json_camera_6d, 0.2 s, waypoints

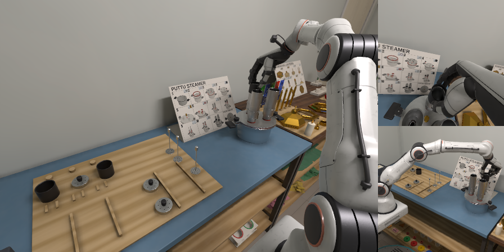R 352 -223 959, -26 86 43, -19 -49 85, 52, tips 22 29 177, 34 103 178, 9 102 178, -14 60 80, -31 60 72. Base. Camera 571, 2 -86 -50
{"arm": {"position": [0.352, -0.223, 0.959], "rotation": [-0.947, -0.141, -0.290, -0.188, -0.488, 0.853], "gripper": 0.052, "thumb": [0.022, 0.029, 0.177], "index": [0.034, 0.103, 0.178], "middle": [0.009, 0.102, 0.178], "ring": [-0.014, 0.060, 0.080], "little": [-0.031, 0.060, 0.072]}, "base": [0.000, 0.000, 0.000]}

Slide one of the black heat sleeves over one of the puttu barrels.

{"arm": {"position": [0.351, -0.194, 0.975], "rotation": [-0.947, -0.142, -0.288, -0.186, -0.490, 0.852], "gripper": 0.038, "thumb": [0.023, 0.040, 0.175], "index": [0.033, 0.097, 0.177], "middle": [0.009, 0.097, 0.177], "ring": [-0.015, 0.060, 0.080], "little": [-0.030, 0.059, 0.072]}, "base": [0.000, 0.000, 0.000]}
